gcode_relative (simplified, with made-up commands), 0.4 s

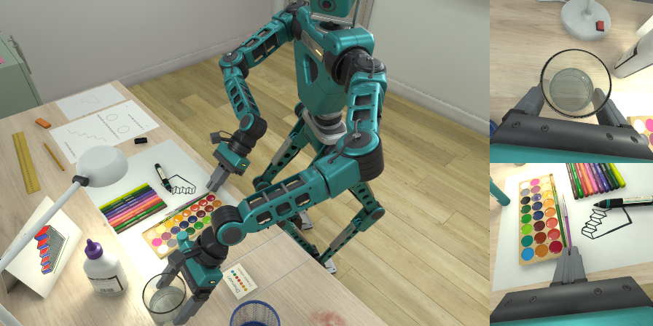R 471 233 20, 65 25 -72, 36 -93 0, 3. L 624 559 52, 64 19 -74, 28 -96 0, 81. Camera 573 927 751, -20 -71 -68, -96 27 0

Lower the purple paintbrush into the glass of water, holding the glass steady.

T1 G91 G1 X0.4 Y1.4 Z23.8 A-2.5 B-2.2 C3.9 S4.8
T2 G91 G1 X-4.8 Y-1.1 Z15.3 A0.0 B0.2 C-0.2 S67.0
